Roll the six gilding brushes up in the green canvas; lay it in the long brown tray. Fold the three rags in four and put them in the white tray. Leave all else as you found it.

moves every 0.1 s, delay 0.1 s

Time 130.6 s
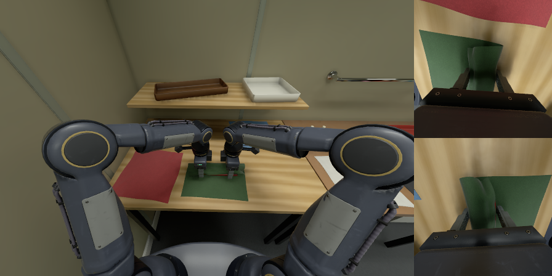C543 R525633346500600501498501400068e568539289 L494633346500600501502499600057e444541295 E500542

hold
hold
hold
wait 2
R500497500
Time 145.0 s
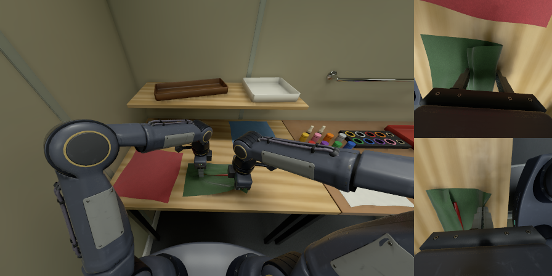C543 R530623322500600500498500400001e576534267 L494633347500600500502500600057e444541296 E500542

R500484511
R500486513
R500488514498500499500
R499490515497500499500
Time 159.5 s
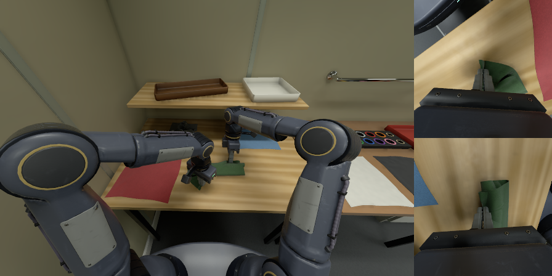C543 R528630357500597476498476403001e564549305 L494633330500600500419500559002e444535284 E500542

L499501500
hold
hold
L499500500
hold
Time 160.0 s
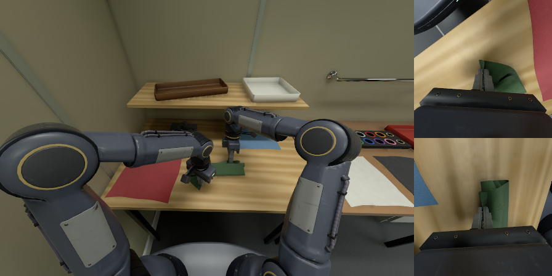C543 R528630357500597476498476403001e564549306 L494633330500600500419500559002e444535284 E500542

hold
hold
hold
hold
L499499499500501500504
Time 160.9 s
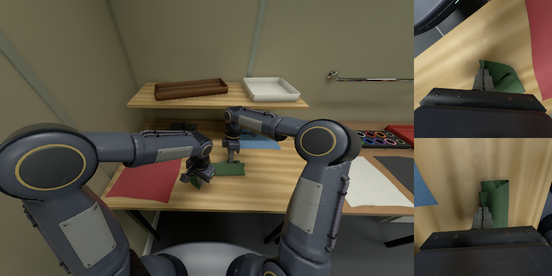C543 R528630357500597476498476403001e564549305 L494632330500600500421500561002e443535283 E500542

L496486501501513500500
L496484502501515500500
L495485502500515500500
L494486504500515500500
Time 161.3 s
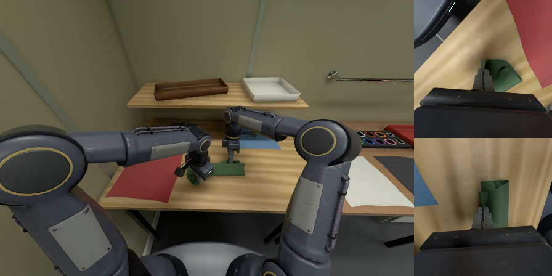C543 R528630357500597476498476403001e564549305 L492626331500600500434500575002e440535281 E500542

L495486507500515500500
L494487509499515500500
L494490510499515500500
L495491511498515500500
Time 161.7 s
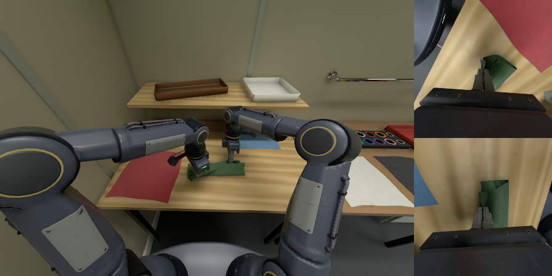C543 R528630357500597476498476403001e564549305 L490621335500600499452501588002e438535282 E500542

L494492512496515500500
L494494513495515499500
L495497513495515499500
L496499514495514499500
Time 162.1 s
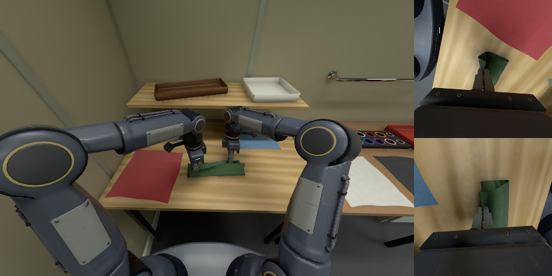C543 R528630357500597476498476403001e564549305 L487618340500600493473507596002e438538287 E500542

L496501514495512499500
L496503514495510499500
L497505514495510499500
L498506512495509499500
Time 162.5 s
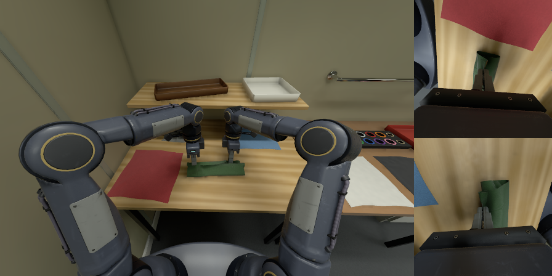C543 R528630357500597476498476403001e564549305 L486619346500599485491515598002e440542296 E500542

L498506510495507499500
L498506508495505499500
L499506506496503499500
L500504504498502499500
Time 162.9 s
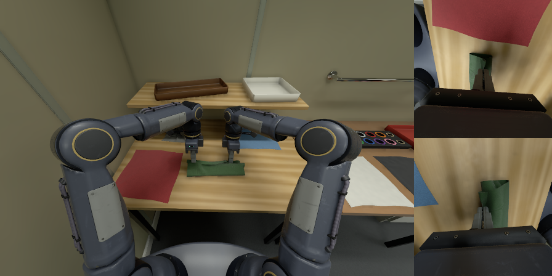C543 R528630357500597476498476403001e564549305 L485622351500597478501522597002e442546302 E500542

L500503502499501500500
hold
L500500500500500500500
L500499499
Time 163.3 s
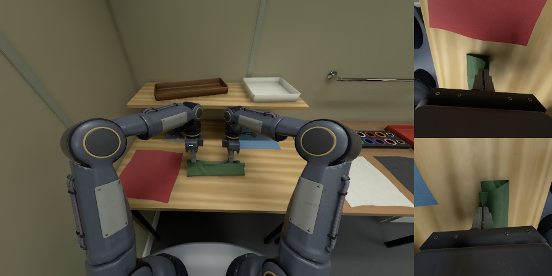C543 R528630356500597476498476403001e564549305 L485623352500597476502524597002e442546303 E500542

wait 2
L500500500
L500502502
L499504504
L499505505
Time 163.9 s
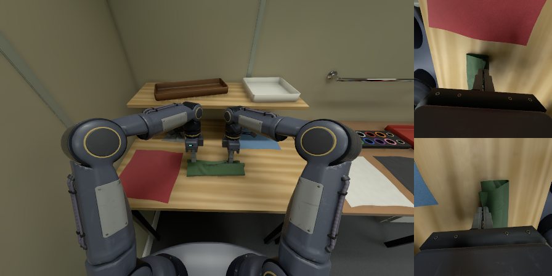C543 R528630356500597476498476403001e564549305 L485624353500597476502524597002e442547304 E500542

L499505505
L499506504
L499507503
L499506503
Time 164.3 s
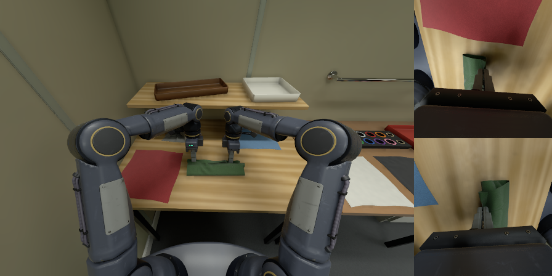C543 R528630356500597476498476403001e564549305 L484626355500597476502524597002e443549306 E500542

L499505502
L500504501
L500503500
L500502500
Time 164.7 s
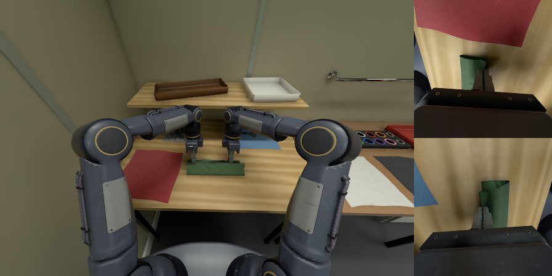C543 R528630356500597476498476403001e564549305 L484629356500597476502524597002e443549307 E500542

hold
hold
hold
hold
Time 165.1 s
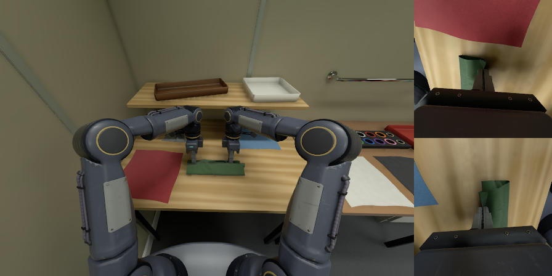C543 R528630356500597476498476403001e564549305 L484629356500597476502524597002e443550307 E500542

R500500500 L500500500
R500501501 L499501500
R500502502501500500500 L499503501
R500503502 L499503502501500500500
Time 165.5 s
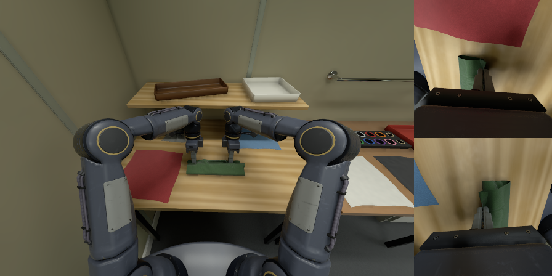C543 R528630357500597476498476403001e564549306 L484630356500597476502524597002e443550307 E500542

R501503502502500500500 L499503503502500500500
R501503503 L498504503502500500500
R500502502502500500500 L498505503502500500500
R500502502502500500500 L498505503502500500500
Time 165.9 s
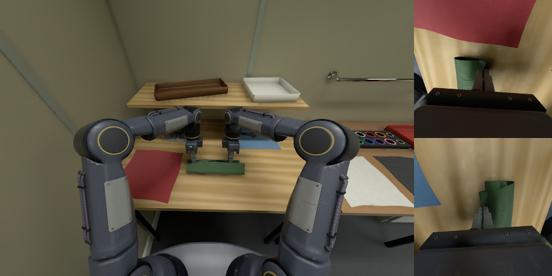C543 R528632359500598479498479402001e564549306 L484631358500598478502522598002e443550308 E500542

R500501501502500500500 L499504501502500500500
R500500501 L499501501
R500500500501500500500 L499501501501500500500
R500500500
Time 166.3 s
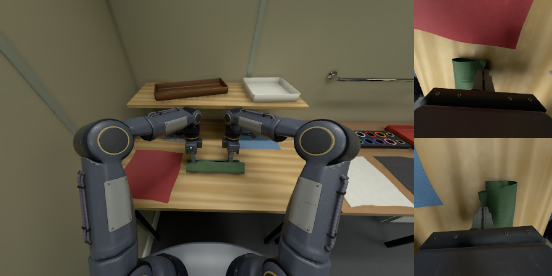C543 R528632359500598481498481402001e564549306 L483632359500598480502520598002e443550308 E500542

hold
hold
hold
R500499500 L500499500501500500500
R500499501501500500500
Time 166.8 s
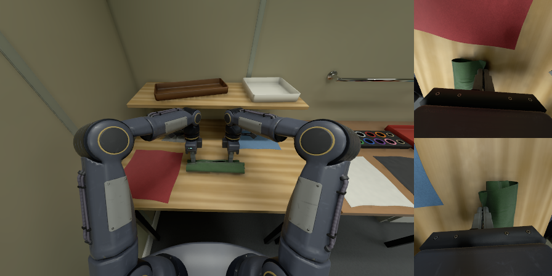C543 R528632359500598481498481402001e564549306 L483632360500598481502519598002e443550308 E500542

R500500502502500500500 L500500502502500500500
R500500502502500500500 L500500503502500500500
R500499503502500500500 L500499503503501501500
R500499503503500500500 L499499503
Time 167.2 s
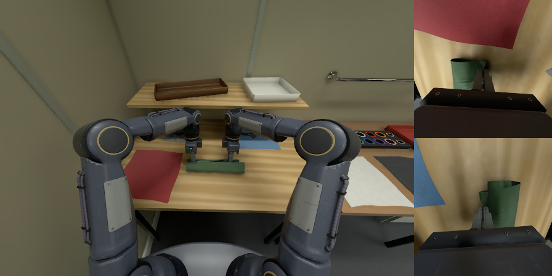C543 R529632361500599483498483401001e564549306 L483632361500599484502516599002e443550308 E500542

R500499503503500500500 L499500503503500500500
R500500503502500500500 L500500503
R500500503502500500500 L500499502502500500500
L500499502
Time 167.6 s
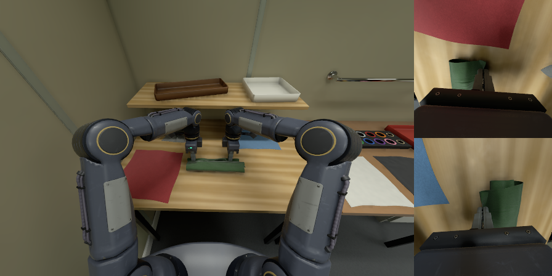C543 R529633362500599487498487401001e565549305 L483632362500599487502513599002e443550307 E500542

R500499500501500500500 L499499501501500500500
R499499500
hold
hold
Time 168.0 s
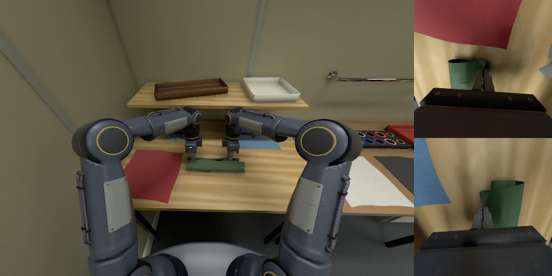C543 R528632363500599487498487401001e564549305 L483632363500599487502513599002e443550307 E500542

hold
L500500499501500500512
hold
L500499500
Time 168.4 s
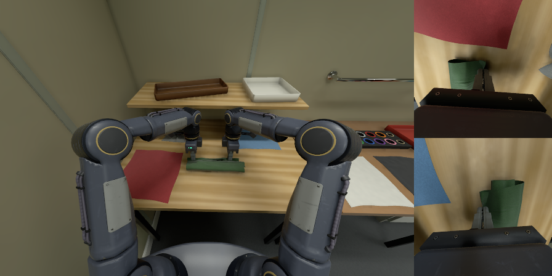C543 R528632363500599487498487401001e564549305 L483633363500599488502512599004e443549307 E500542

L500499500
hold
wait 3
L500499500
L500499501501500500500
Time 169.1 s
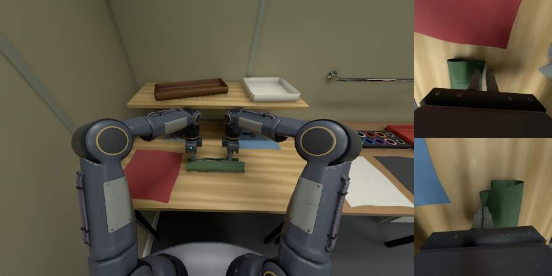C543 R528632363500599487498487401001e564549305 L483632363500599488502512599014e443550307 E500542

L500500504502500500500
L500500506503500500500
L501500508504500500500
L501500508504500500500
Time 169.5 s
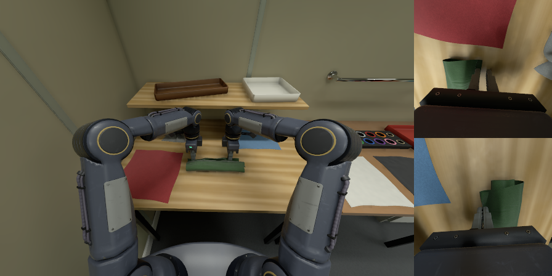C543 R528632363500599487498487401001e564549305 L483633365500600491502509600014e443550307 E500542

L501499509504500500500
L501499509505500500500
L501498509505500500500
L501496507
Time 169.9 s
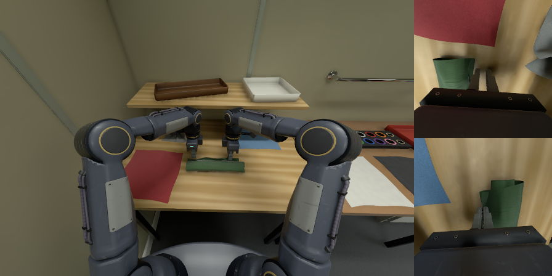C543 R528632363500599487498487401001e564549305 L484632370500600499502501600014e444550307 E500542

L502492506502500500500
L504487504
L506482498
L509479491
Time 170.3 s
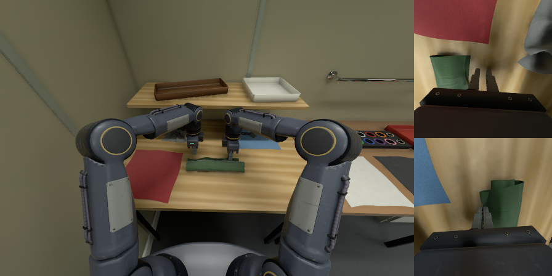C543 R528632363500599487498487401001e564549305 L485627372500600500502500600014e445549307 E500542

L508483489
L504491494
hold
hold
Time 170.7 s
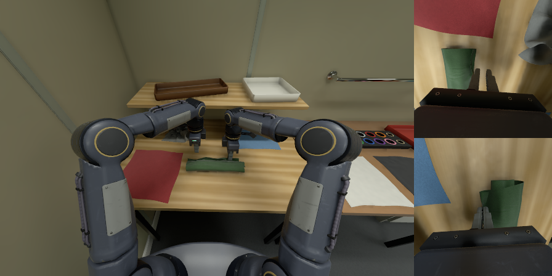C543 R528632363500599487498487401001e564549305 L487623369499600500502500600014e445547305 E500542

hold
L504496490500500500540
L509493481500500500540
L511493476500500500540
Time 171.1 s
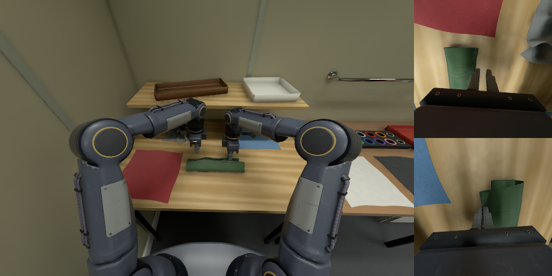C543 R528632363500599487498487401001e564549305 L489622365500600500502500600022e445546303 E500542

L510495475500500500540
L509498475500500500540
L508499477
L506500481
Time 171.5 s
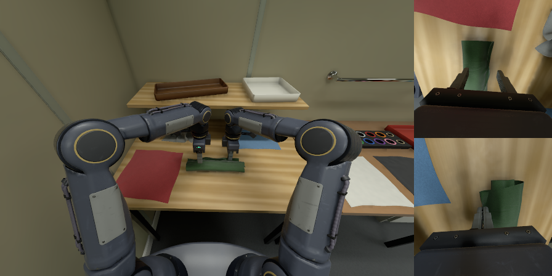C543 R528632363500599487498487401001e564549305 L493621355499600500502500600076e444542297 E500542

L504501485
L503502489
L502501493
L501500496
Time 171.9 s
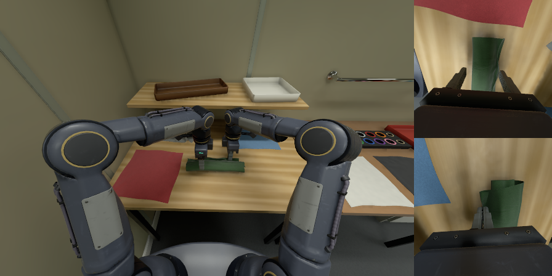C543 R528632363500599487498487401001e564549305 L495622351499600500502500600076e444541295 E500542

hold
hold
hold
L500502499500500500496
L500505499
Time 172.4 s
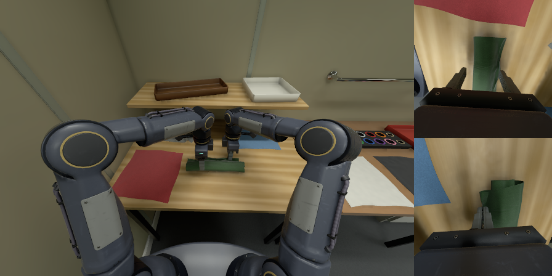C543 R528632363500599487498487401001e564549305 L495622350500600500502500600076e444541295 E500542

L499509498
L499512498
L500512498500500499496
L500511499500500499496
